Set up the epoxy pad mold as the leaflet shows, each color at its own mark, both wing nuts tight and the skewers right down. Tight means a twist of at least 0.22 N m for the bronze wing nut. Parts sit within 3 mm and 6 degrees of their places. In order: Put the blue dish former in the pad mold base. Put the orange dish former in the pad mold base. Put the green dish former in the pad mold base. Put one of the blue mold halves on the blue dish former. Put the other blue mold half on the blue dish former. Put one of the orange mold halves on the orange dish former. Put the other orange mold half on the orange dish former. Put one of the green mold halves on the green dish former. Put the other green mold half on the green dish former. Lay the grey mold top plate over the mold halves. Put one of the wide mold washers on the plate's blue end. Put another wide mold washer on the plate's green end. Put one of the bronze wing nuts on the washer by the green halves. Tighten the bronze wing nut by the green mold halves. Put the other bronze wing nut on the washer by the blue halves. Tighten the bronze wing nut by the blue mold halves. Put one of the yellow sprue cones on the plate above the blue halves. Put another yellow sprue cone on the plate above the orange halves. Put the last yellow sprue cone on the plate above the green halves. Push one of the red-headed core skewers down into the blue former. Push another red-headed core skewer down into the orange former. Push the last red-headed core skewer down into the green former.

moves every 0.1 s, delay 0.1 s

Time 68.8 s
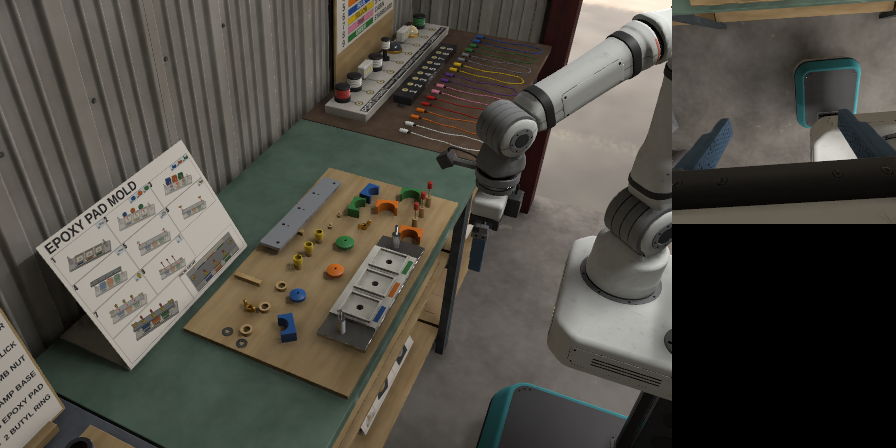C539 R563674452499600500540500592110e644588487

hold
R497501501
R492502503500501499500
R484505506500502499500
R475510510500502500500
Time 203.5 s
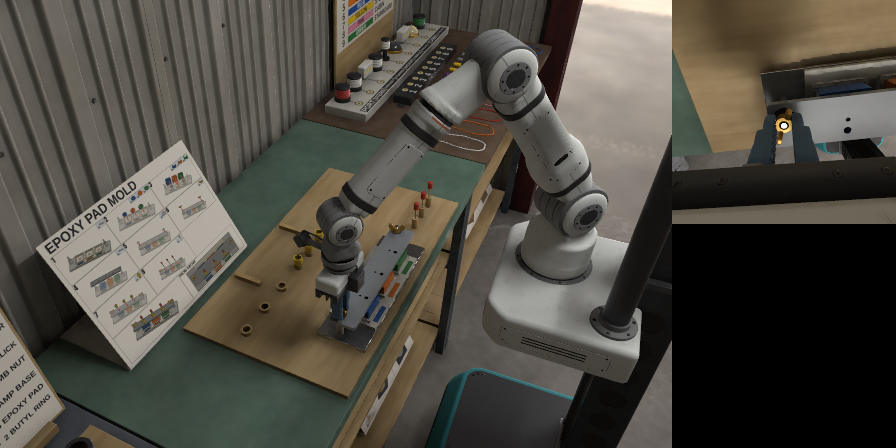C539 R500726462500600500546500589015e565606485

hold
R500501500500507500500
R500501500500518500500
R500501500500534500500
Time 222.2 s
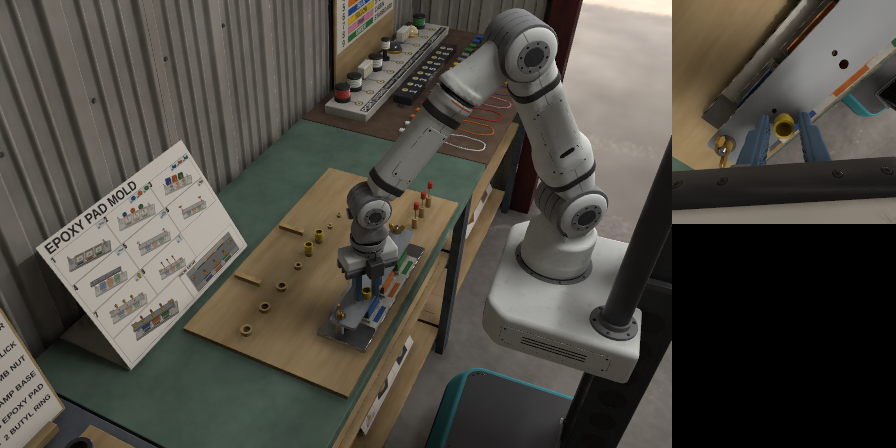C539 R514727475500600500591500541029e574600492

R499486503
R491482514500499500500
R482484528
R474490539
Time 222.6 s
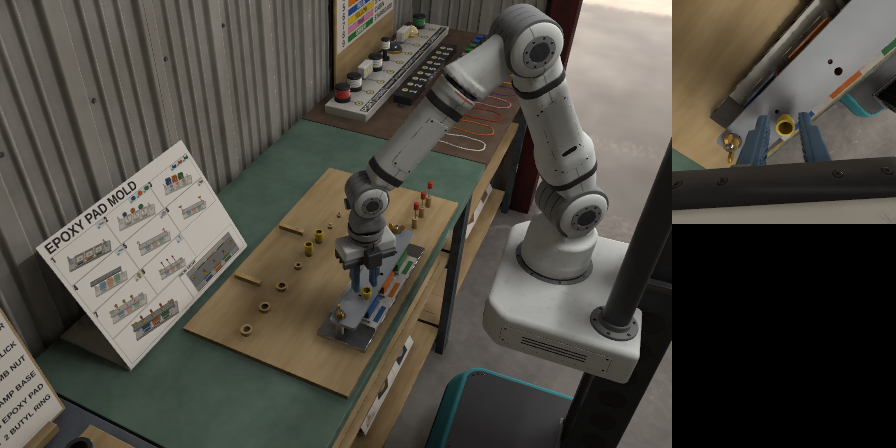C539 R509720482500600500591500541029e576598495

R471496544500500500506
R470499546500499500500
R470500546
R470500546
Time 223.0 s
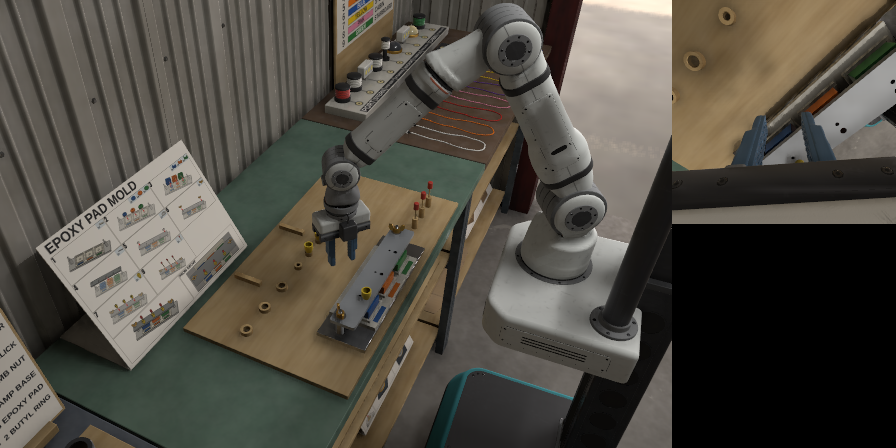C539 R498720499500600499591500542035e569601502

R470501546501499500500
R470505546
R472510544
R477519535500499501500
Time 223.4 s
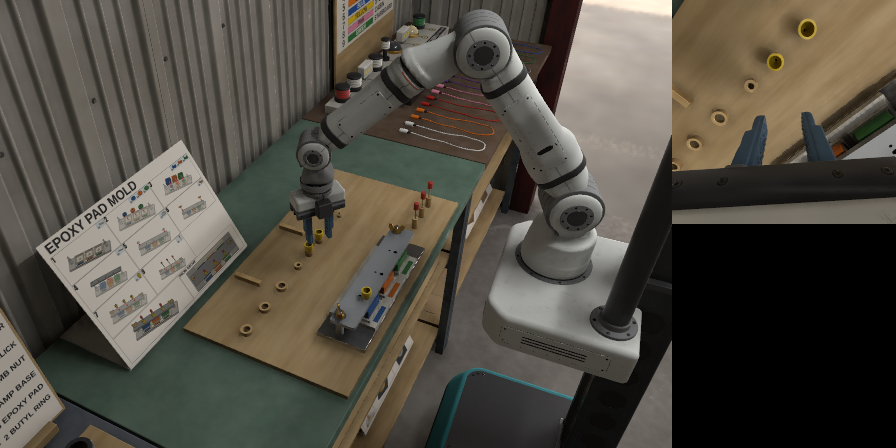C539 R484723520501600500590499543035e559608510

R483525525
R491523513
R496516505
R500508501
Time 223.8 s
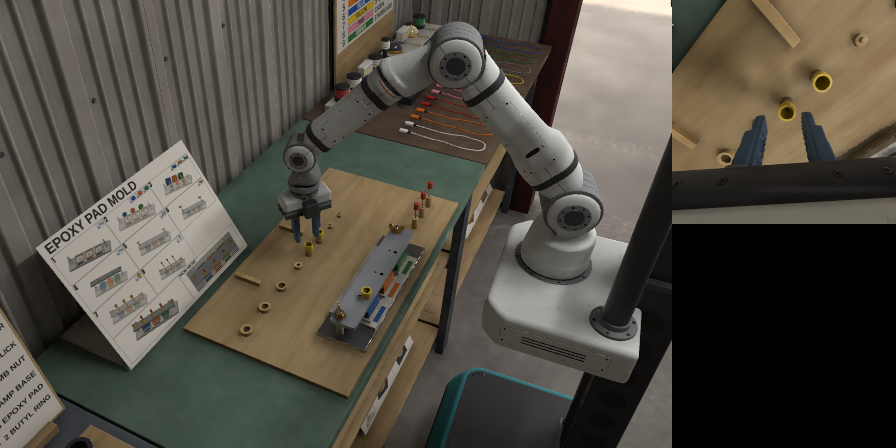C539 R480731525500600500590500544035e552614514

hold
hold
hold
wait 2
R502504500
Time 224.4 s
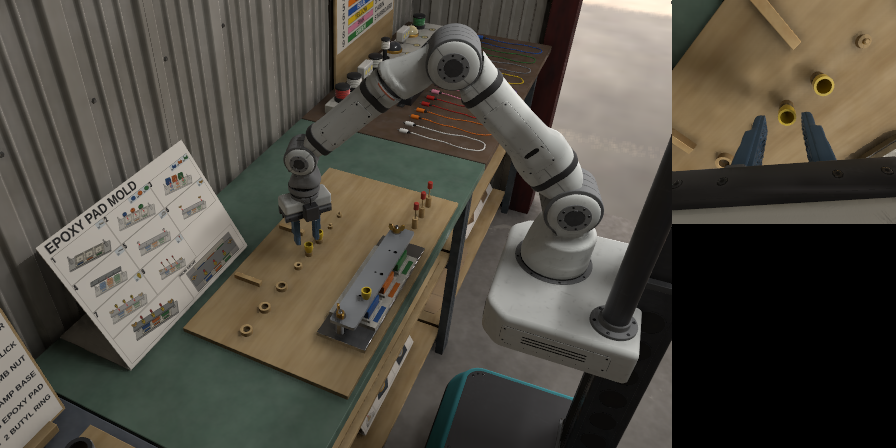C539 R481731525500600500590500544035e552614514

R503508500
R503513500
R502514500
R501512500
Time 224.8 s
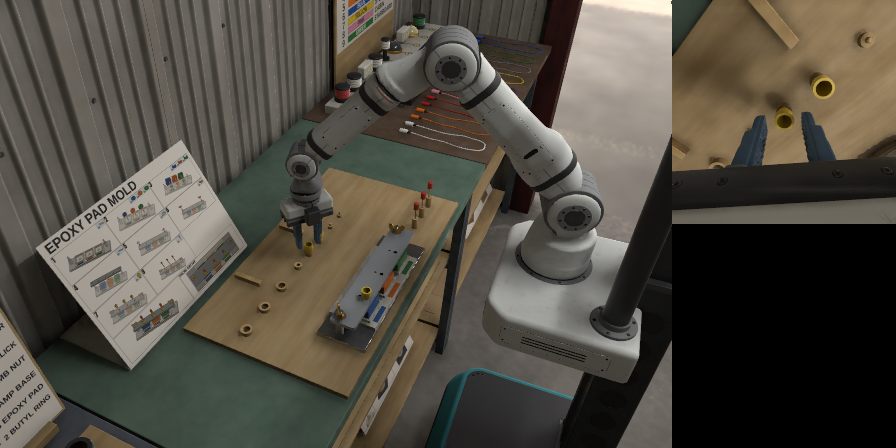C539 R482737525500600500590500544035e550616514

R501507500
R500503500
hold
R500500500500500500481
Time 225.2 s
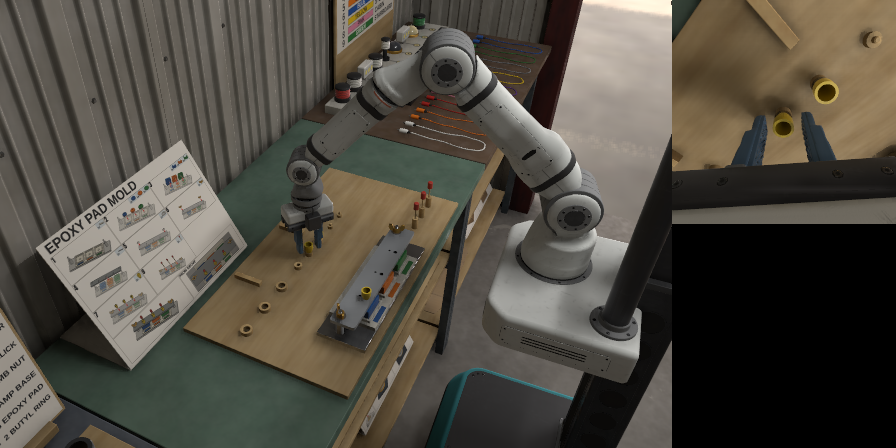C539 R482738525500600500590500544035e549617515

hold
hold
hold
hold
hold
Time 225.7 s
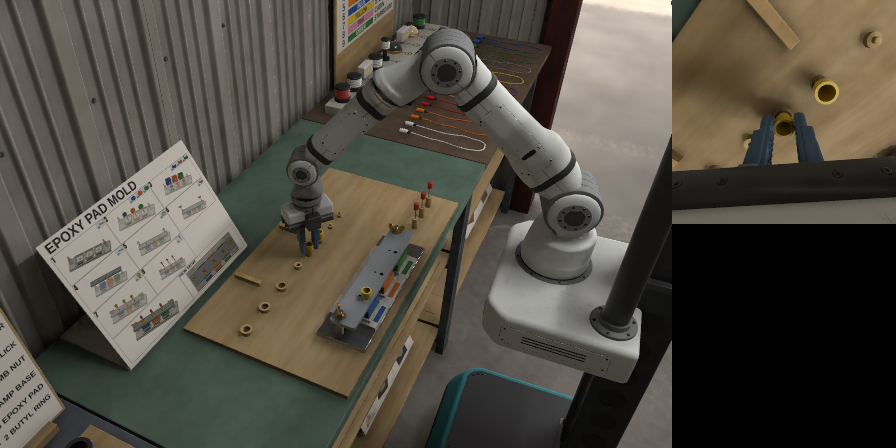C539 R482738525500600500590500544020e549617515

hold
R500500500500500500495
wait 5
R500492500
R501484499
R508471494
R517464487
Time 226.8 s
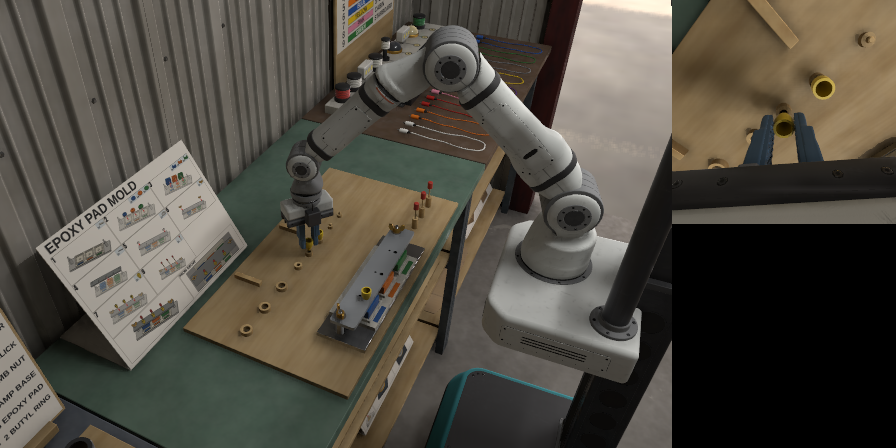C539 R484730523500600500590500544020e553613514

R528468478
R538479470
R543490465
R544496464
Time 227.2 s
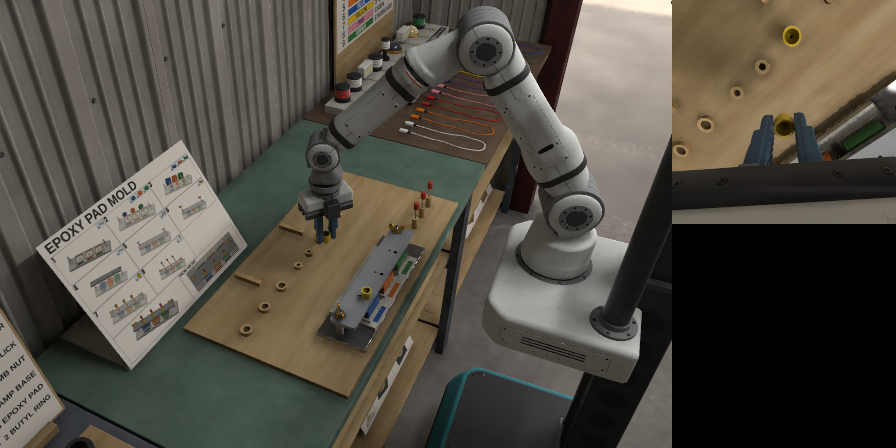C539 R497722513500600500590500544020e567603508

R545499465
R544500465
R541501468
R535501473
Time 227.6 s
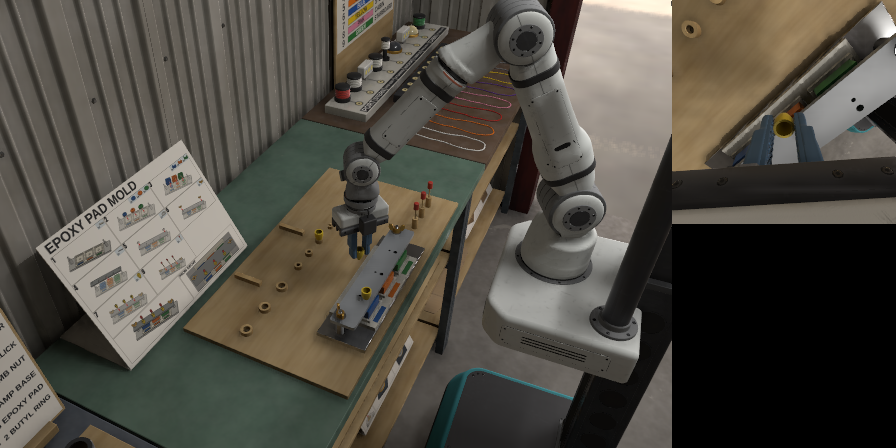C539 R515722499500600500590500544020e579596502

R524501481
R515501488
R507501494
hold
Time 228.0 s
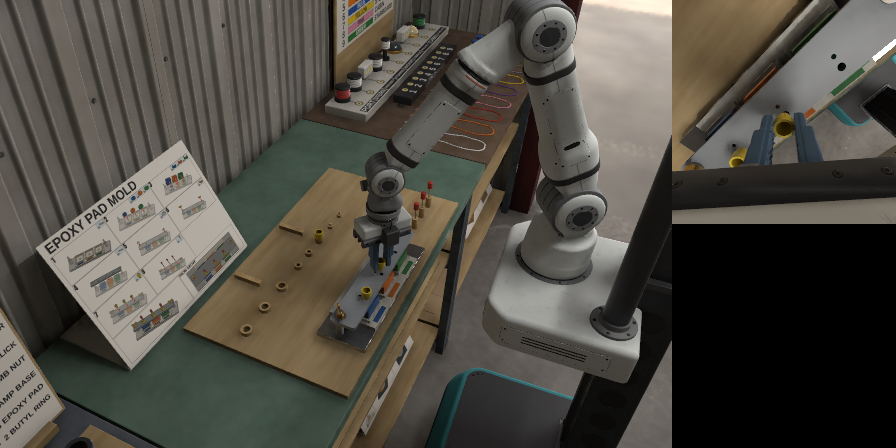C539 R522723493500600500590500544020e583594500

hold
hold
R500501500
R500504500
R500506500501500500500
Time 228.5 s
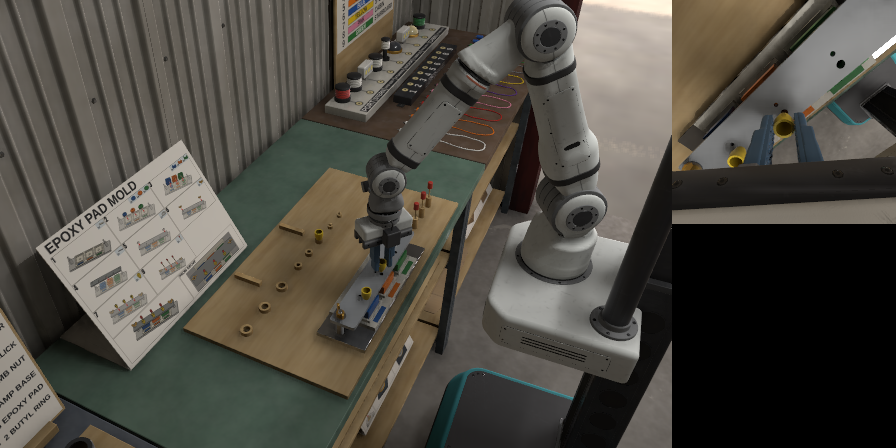C539 R522724493500600500590500544020e583595500

R500505500
R500504500
R501504500
R501504500
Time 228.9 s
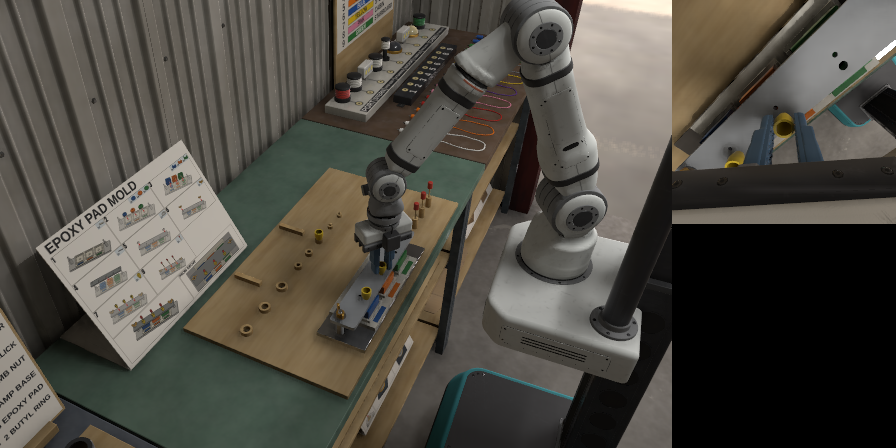C539 R522726493500600501590500544020e581595500

R500504500
R500503500
R500502500
hold
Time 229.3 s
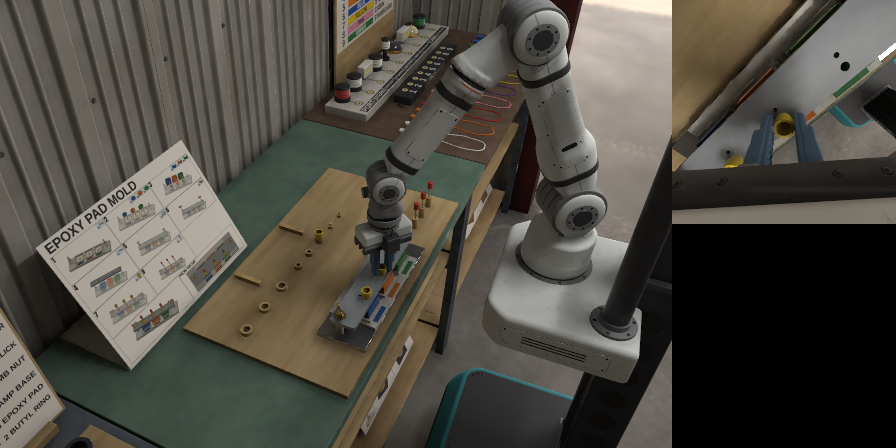C539 R523727493500600500590500544020e580596500

hold
R500501500500500500515
R500501500500500500509
hold
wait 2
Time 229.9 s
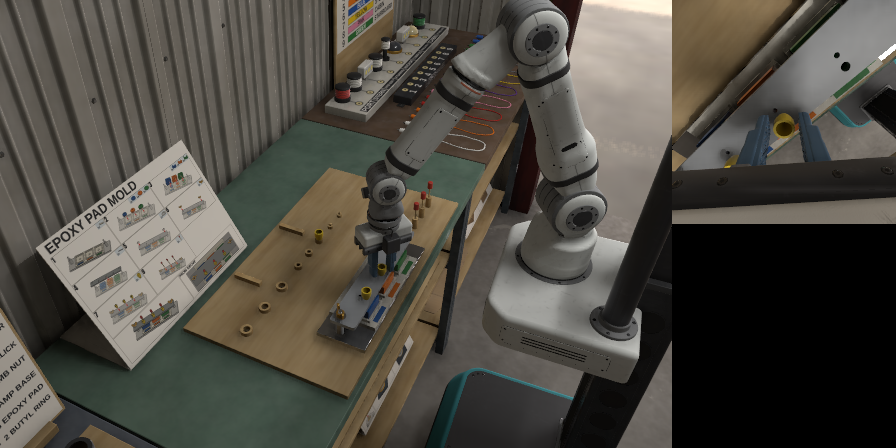C539 R523727493500600500590500544029e580596500

hold
R500493500
R498487502
R491483512
R481484524
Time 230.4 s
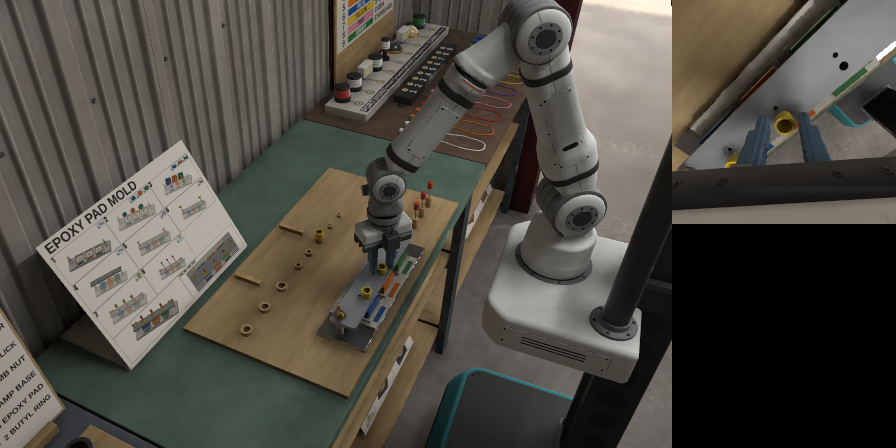C539 R521723494500600501590500544029e583595501

R472489534
R468495539500501500506
R467499541
R467500541
